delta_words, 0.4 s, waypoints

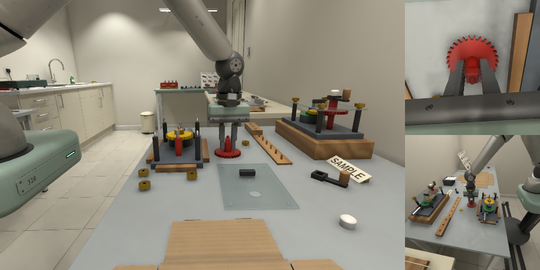R 72 202 589, 0 100 0, -100 0 -5, 21. Base. Camera 1029, 0 28 96, 100 1 0

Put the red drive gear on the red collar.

R left 5 up 33 near 2 close 21 B500500500
